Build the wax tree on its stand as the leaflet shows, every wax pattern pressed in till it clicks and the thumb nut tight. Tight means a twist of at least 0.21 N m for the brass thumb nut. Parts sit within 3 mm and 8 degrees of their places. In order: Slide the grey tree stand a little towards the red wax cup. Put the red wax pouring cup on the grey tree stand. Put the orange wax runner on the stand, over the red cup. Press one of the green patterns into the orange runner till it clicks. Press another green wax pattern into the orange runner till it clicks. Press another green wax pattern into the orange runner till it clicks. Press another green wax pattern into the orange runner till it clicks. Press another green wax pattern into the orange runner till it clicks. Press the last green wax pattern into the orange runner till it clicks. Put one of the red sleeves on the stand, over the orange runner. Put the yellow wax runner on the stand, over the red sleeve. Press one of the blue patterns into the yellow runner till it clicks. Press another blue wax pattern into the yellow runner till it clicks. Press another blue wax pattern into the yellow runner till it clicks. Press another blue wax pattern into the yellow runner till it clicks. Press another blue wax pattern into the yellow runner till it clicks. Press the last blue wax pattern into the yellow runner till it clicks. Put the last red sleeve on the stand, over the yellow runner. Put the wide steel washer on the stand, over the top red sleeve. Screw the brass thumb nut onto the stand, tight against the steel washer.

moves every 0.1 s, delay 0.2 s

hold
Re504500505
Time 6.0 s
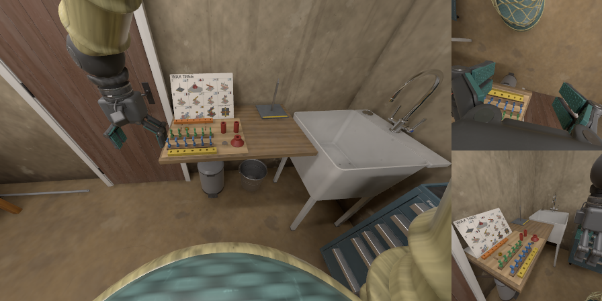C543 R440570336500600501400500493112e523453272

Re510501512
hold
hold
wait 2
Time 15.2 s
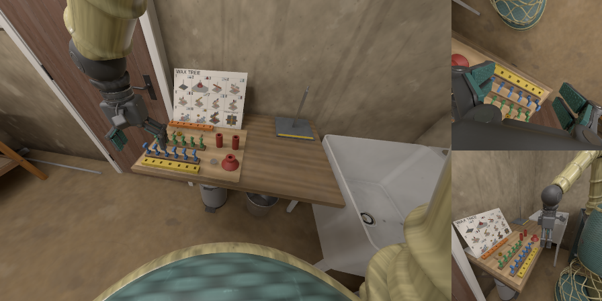C543 R441572336500600500400500493112e525454275

R500511500e503517498
hold
hold
hold
hold
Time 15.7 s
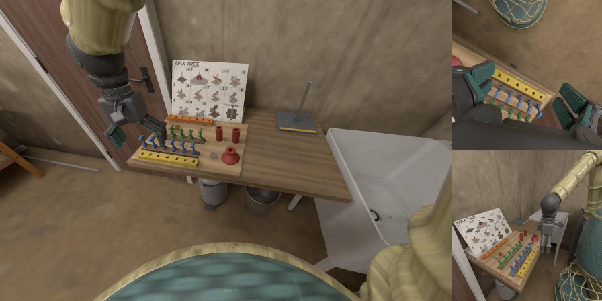C543 R441570336500600501400500493112e526453275

R500501500
R502501501
R510500504502497500500e515499509
R521499509503494500500e532499518
R534497516504491501500e551500528
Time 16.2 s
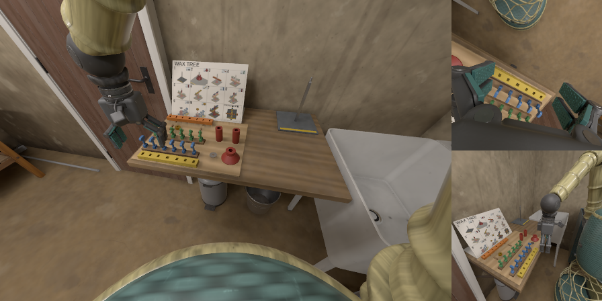C543 R441570336500600501400500493112e528453276

R543497521506489501500e563502531
R547496523506489501500e560501520
R548496522506489501500e550500506
R547496521506490501500
R548497522505490501500
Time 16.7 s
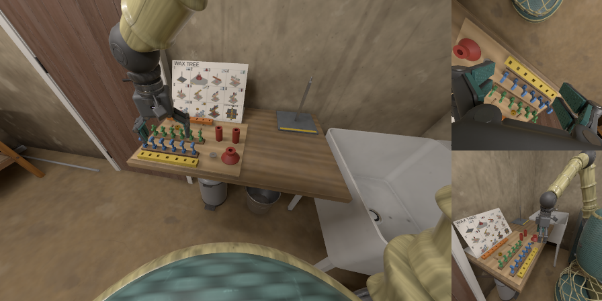C543 R462568346497599510403499474112e557453288

R548497522504491501500
R548496523505492501460e548506500
R548496522505493501460
R548496522504493501460
R548496522503493501460
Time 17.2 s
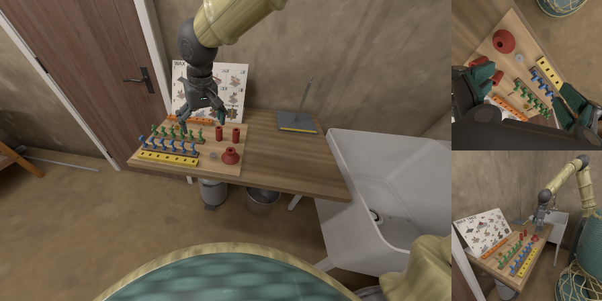C543 R489566359491598518409500458107e585456288

R547496522503494501462e548515498
R548496522503494501500e549518497
R548496521503494501500e547519496
R548496521503494501500e546520495
R548496521503494501500e544522494
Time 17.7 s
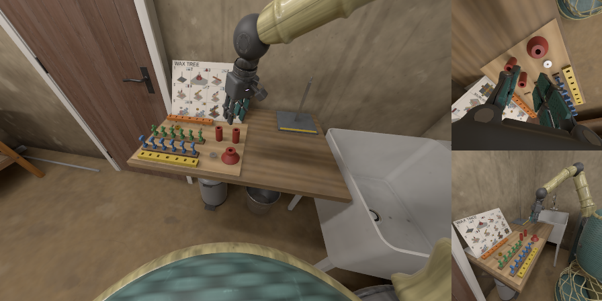C543 R515564371485596522416499446036e612465287

R547496522503495501500e542524494
R548496522503495501500e541525494
R548496521503494501500e540526493
R548496521503494501500e537528493
R548496521502495502500e535529494
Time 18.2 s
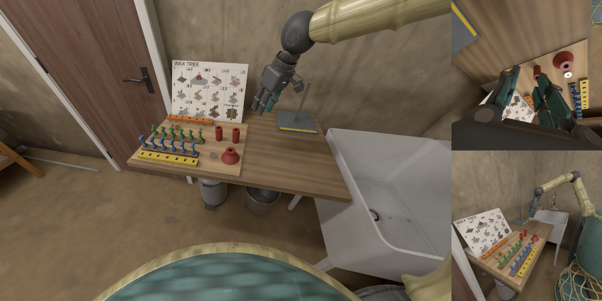C543 R542562383479594525422500437036e636479284

R547496521502495502500e532529495
R547496521503494501500e530529495
R547496521503494501500e527530496
R547496522503494502500
R547496523503493503500
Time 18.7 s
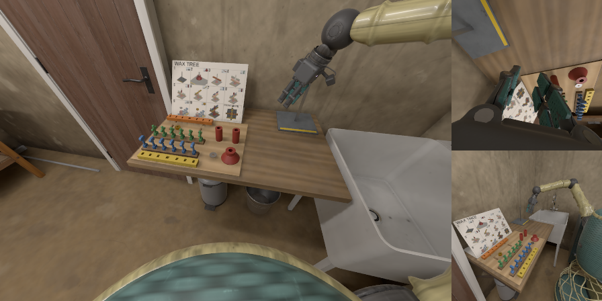C543 R569560395473592527430500428036e654496282

R546496523503493503500
R546496524503492503500
R544495526503491503500e512525509
R542495528503489504500
R538496530504487505500
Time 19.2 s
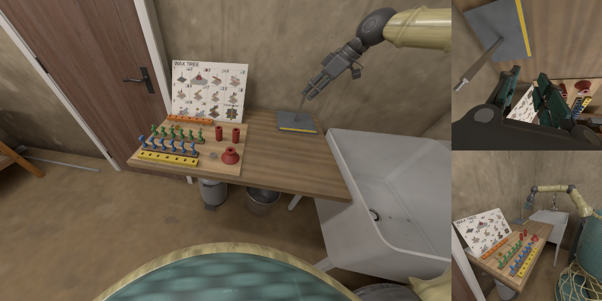C543 R595558408463589527442500419036e664511283

R532496530504486506500
R521496528504485507500
R510496526504485508500
R501497521503486507500
R496498516502489506500
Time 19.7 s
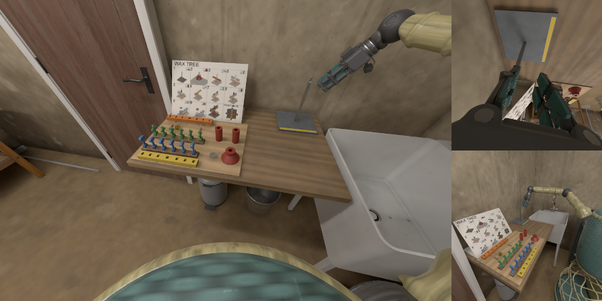C543 R612556424446582520465500406036e662520296

R494498510502493504500
R496498505501496502500
R497499502
R497499501500499500500
hold
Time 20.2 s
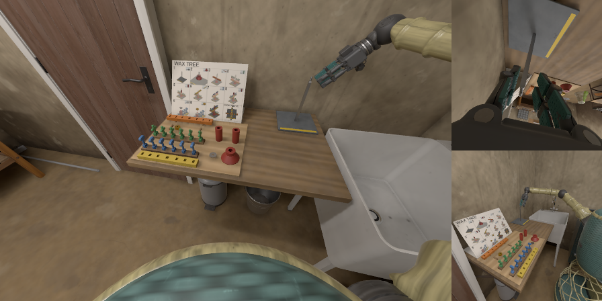C543 R611555431437577513481501402036e658522304

R500499499
R499501500
R493506502
R486513504
R480521505
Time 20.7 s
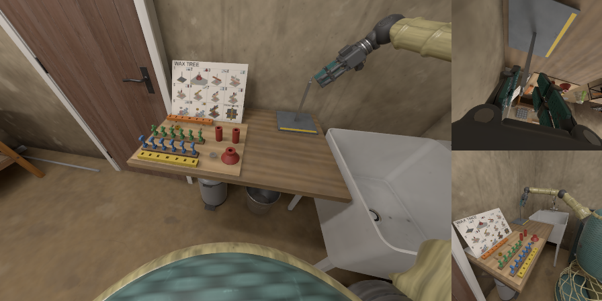C543 R610555431437577513481501402036e658522305

R478525504
R481522503
R487515502
R491509501501500501500
R494505500e503506500
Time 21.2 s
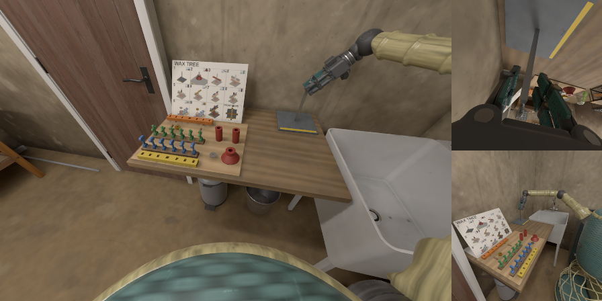C543 R601567433437577512481500402036e657524308

hold
hold
R499499500500500500464
hold
hold
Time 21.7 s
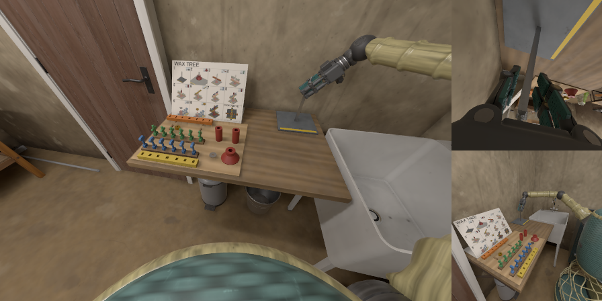C543 R599569434436576513481501402035e658525308

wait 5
R498500499
hold
R497499499
hold
hold
R498496499
R498493499
R498490499
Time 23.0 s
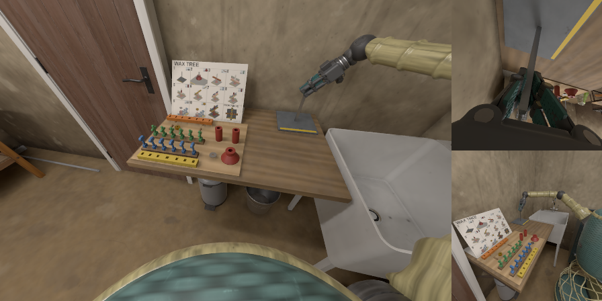C543 R599569434436576513481501402012e657525308

R498487499
R498485499
R498484499
R498484499
hold
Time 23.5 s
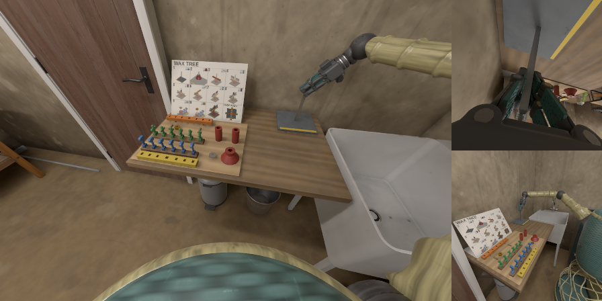C543 R598568433436576512482500402012e656524308

hold
hold
R498484497
R498482496500501499500
R497483493500504499500
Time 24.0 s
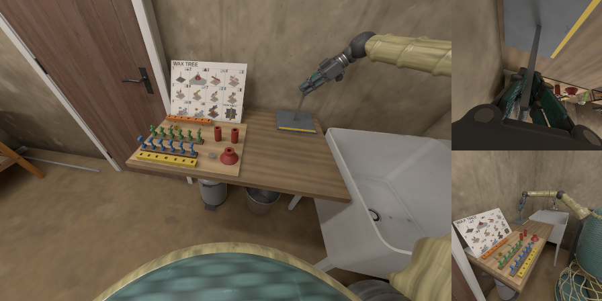C544 R597567434436576513481501402012e655524307

R495484490500507500500
R495486487500510500500
R496482484500513500500
R495483483500514500500
R494486484500514500500
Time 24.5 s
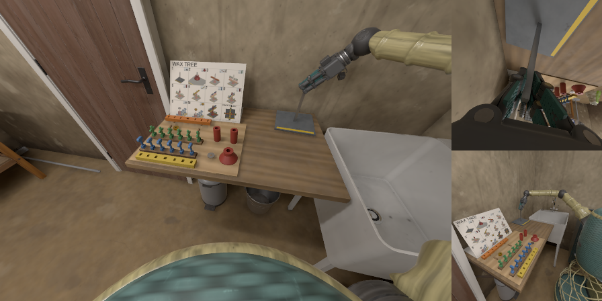C544 R594564430439576523466501406012e657521299

R493490486500512500500
R493494488500511500500
R493496490500508500500
R494498491500506500500
R495501494e509512494
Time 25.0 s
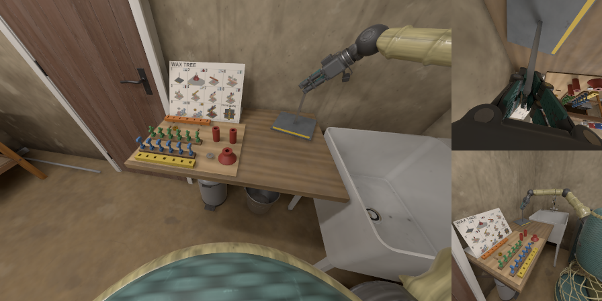C543 R591563424446576536446501416012e658517290

R495503496e509516498
R495506497e507514500
R495509498e507513500
R495513498e507514501
R495516499e507515501
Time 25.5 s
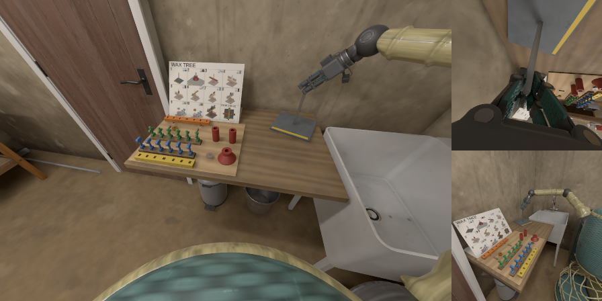C543 R591563424447576538444502417012e658517290

R495517499e507515501
Re507515501
hold
hold
R493524501498500501534
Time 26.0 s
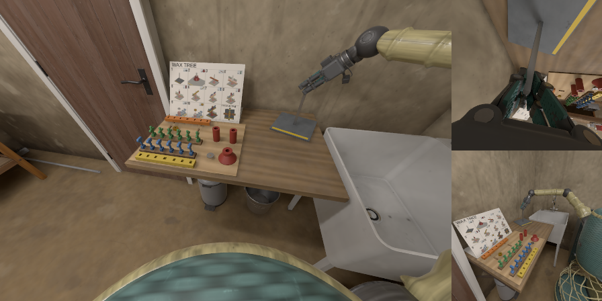C543 R592563424447576538444502417012e660518290

hold
hold
R502506498
hold
hold
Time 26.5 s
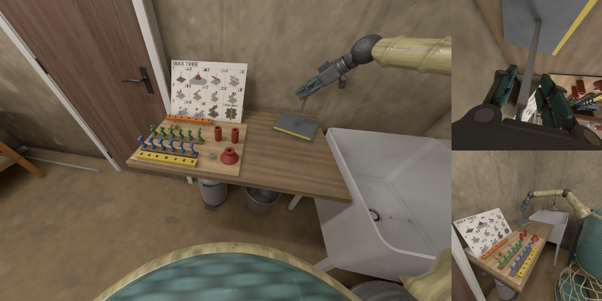C543 R593567424447577537444501417046e665519291

hold
R500501500500500500500
hold
hold
hold
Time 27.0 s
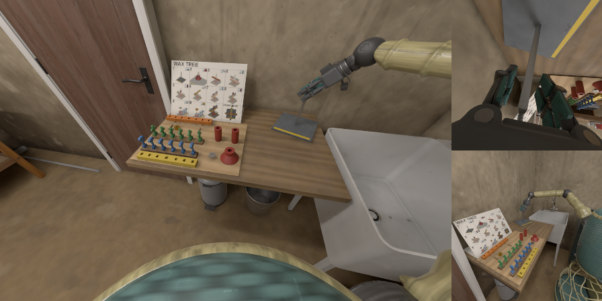C543 R594568424446576537444500417046e665520290

hold
R503501500
hold
hold
hold
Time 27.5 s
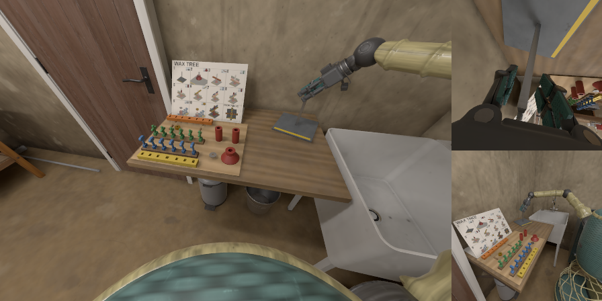C543 R595569424447576537444500417046e666521290

hold
R499499500
hold
hold
hold
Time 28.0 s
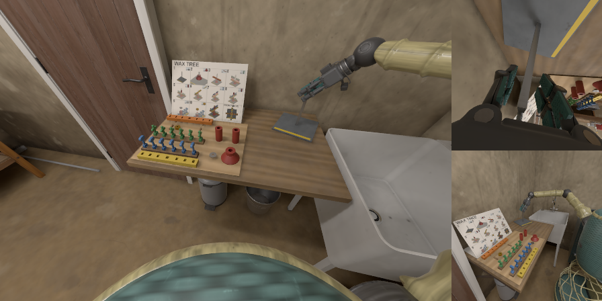C543 R595568424447576537444500417046e666521290

hold
R505491496
R511481491
R519471486
R523466482
R520471479500498500500
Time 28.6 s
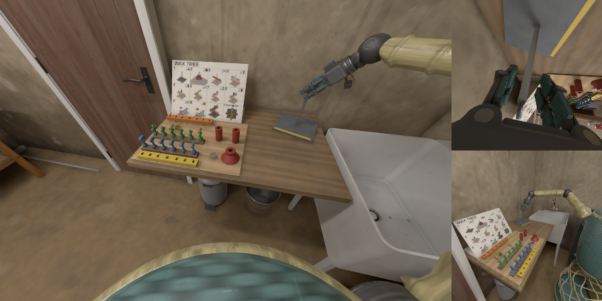C543 R598563422447576537444500417046e668520286

R513483477500495500500
R499499473500494500500
R484510470499493500516
R468515471499493500500
R456516474500494500500e503505496
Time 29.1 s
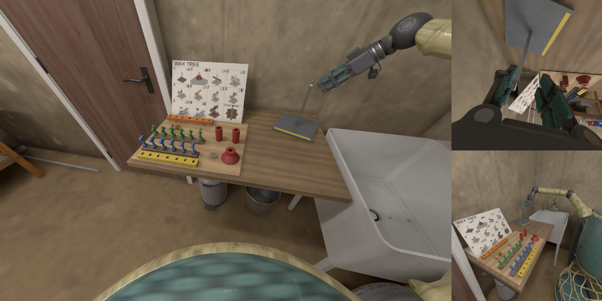C543 R604554409444576534449501414046e674525275

R451517476500495500500e501502500
R451516478500496500500e498497503
R451516478500496500500e496493505
R451517478499496500500e494492507
R451516479499496500500
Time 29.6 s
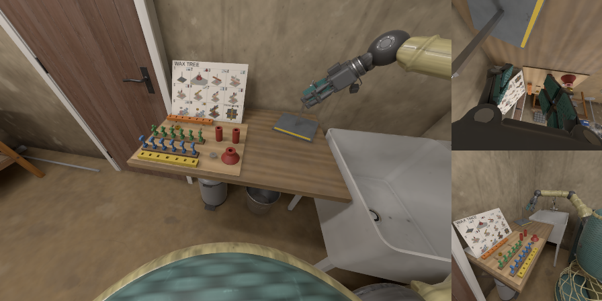C543 R581564395442576528458501409062e674525275

R451517478500496501500
R452517478500496501500
R452517478500496501500
R452517478500496500500
R452517478500496500500e483483519
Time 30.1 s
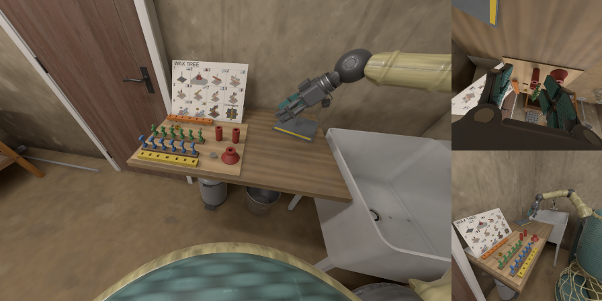C543 R554573383440576524464501407062e668517281

R451517478500496501500e481484522
R451517479500495501500e478482524
R452517479500494501500e475481526
R452516478500494501500e473483528
R457515480500494500500e473486527
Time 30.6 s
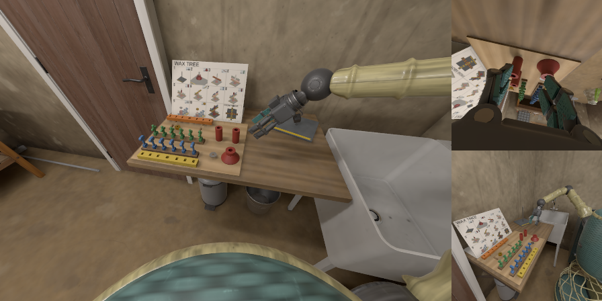C543 R528583371438576519472501404062e655506293

R464513484500495500500
R474509488500496501500
R484505493500497501500
R493502497
hold
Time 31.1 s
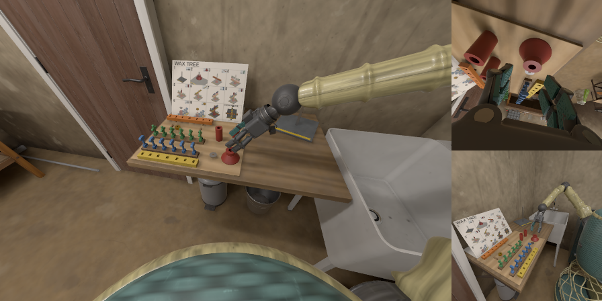C543 R509590362437576513481501402062e644500304

hold
hold
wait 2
R500500500
R501501501
hold
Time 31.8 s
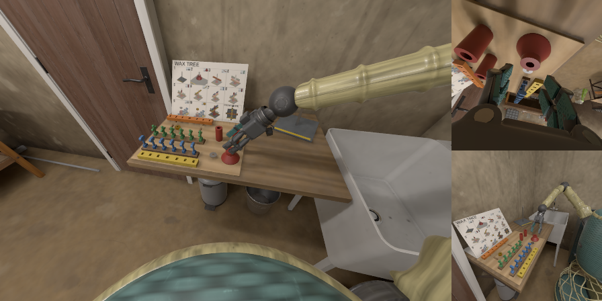C543 R508590362436576512482501402062e644500304

hold
hold
R497506500
R495513500499499500500
R494515501
R495513501500500500500
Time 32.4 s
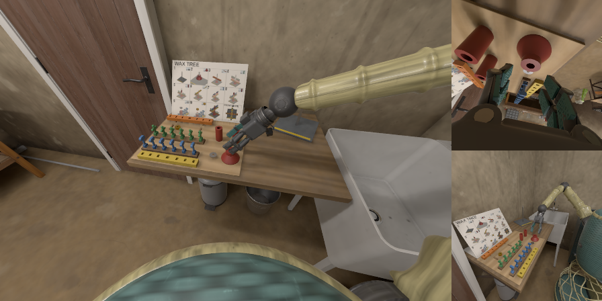C543 R508592362436576512482501402062e643501307

R496509500
R498506500
R499504501
hold
hold
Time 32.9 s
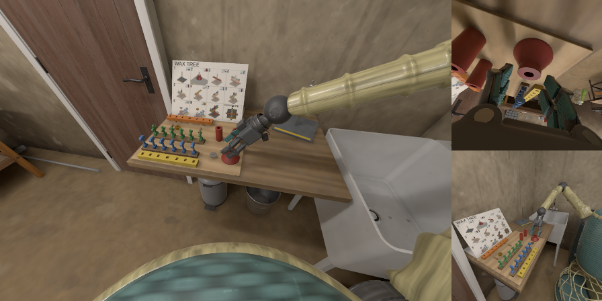C543 R506598362436576512483500402062e640500310

R500499499500500500460
R500499499500500500460
R500500500500500500460
R499500500500500500460
R499500500500500500490
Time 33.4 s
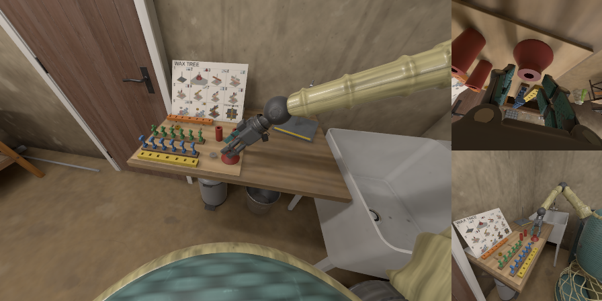C543 R506598362436576512483500402041e640501310

R500500500500500500490
R500500500500500500490
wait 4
R500490501500501500500
R503479502500503500500
R514470508500506499500
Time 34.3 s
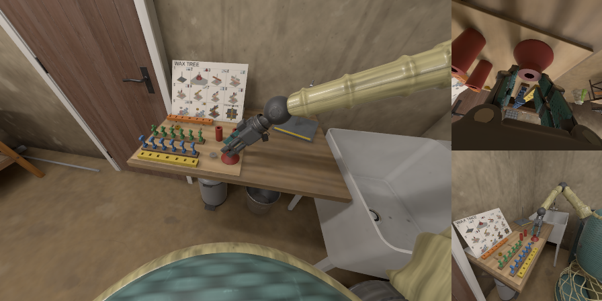C543 R506597362436576511482500402041e640500309

R526465516501509500500
R534465521500510500500
R538468524500510500500e522504471
R538470526500510499500e520506475
R538470526500509499500e516504477
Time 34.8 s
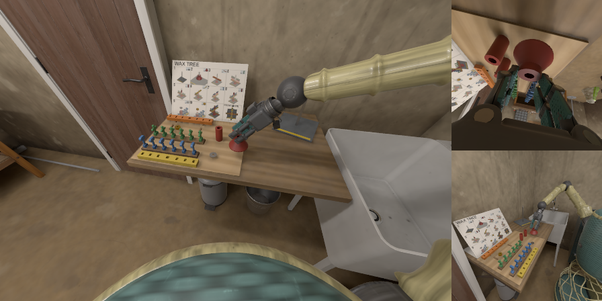C543 R518580370438576520469500405041e650498294

R539469526500509500500e514504478
R538470526500509500500e512504481
R538470527501508499500
R538470528500508499500
R538470527500508500500
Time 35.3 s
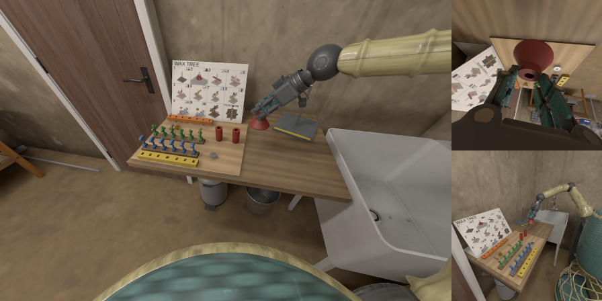C543 R540564384442576530453500412041e658501283

R539470527500508500500
R539471527501508499500
R539471528501509499500e503501496
R539472528500509500500e507510502
R540473529500510500500e504508503
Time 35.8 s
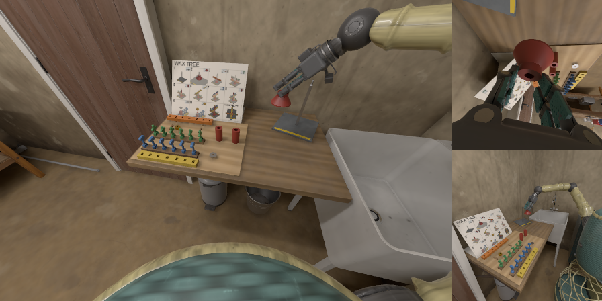C543 R561548399447576538441500419041e660502278

R541475529501511499500e499499501
R541476529501513499500e495493500
R540482528500516499500
R538491528500518500500
R530498523501517500500
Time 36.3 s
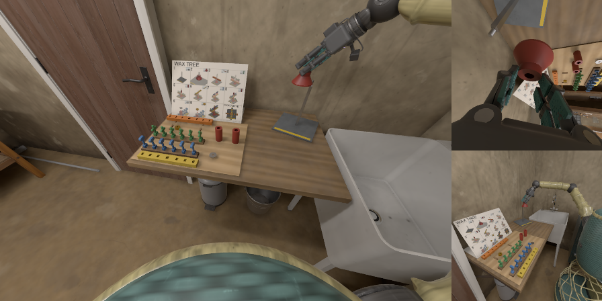C543 R584534415456576548425500434041e660502279

R522503516501515499500
R513504509501511499500
R506503505500506499500
R502502502500503499500
R500501501
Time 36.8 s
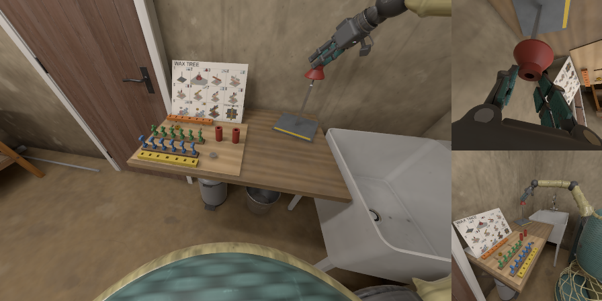C543 R597534424470576558411500455041e656496278

hold
hold
R499499500
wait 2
R498499500
hold
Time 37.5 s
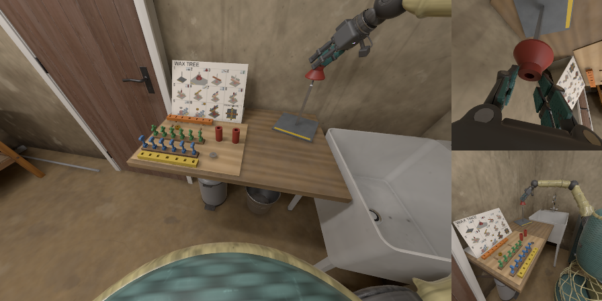C543 R597535424471576559410500456041e655496278

hold
hold
R500506499
R500512499
R500515500e504506502
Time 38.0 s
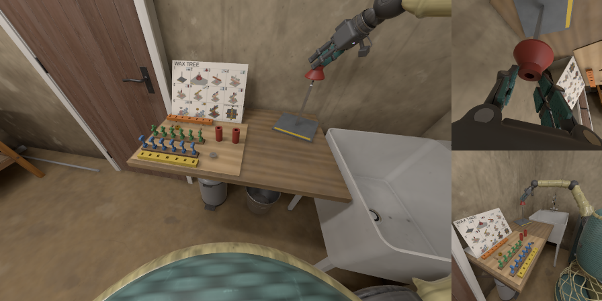C543 R597536424471576559410500456041e656496278

R500516500499500500500e504507503
R499518500
R499521499
R499530499
R499541500
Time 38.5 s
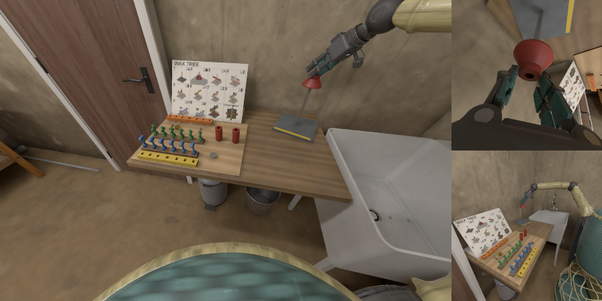C543 R597546425471576558410500456041e657499279

R500549500e507512506
R500551499e507514507
R500550499e504511508
R498549499e502509510
R499548500e501508511
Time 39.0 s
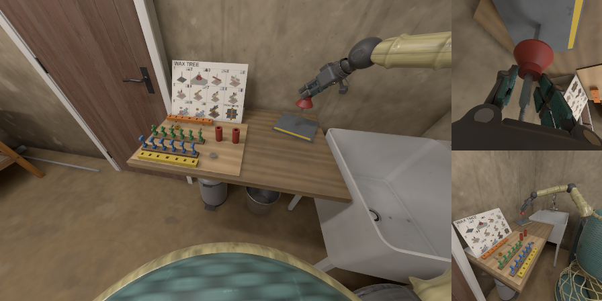C543 R597572425471576558410500456041e660505283

R500544499e500507511
R500535499e499506509
R499524499e499504507
R499515499
R499507499
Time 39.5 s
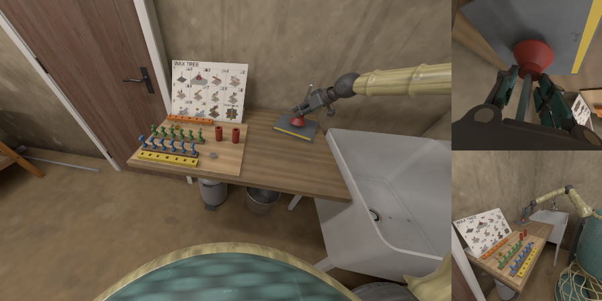C543 R597594425471576558410500456041e660508289

R499502499
hold
hold
R499500500500500500517
hold
hold
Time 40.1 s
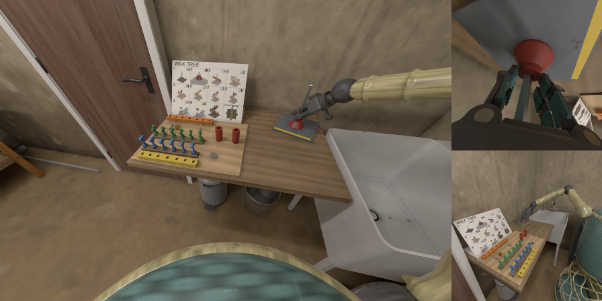C543 R597596425471576558410500456041e659509289

hold
R500498499
R503492494
R505484488
R508479479498497499500
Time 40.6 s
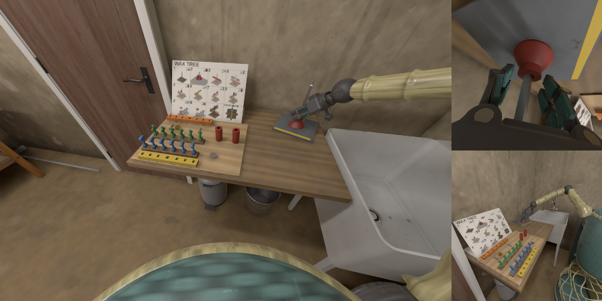C543 R597596424471576558410500456058e660508288

R509481471495493497500e521516472
R504489467493490496500
R495497468492488495500
R477500476491487495500
R461501484492488495500
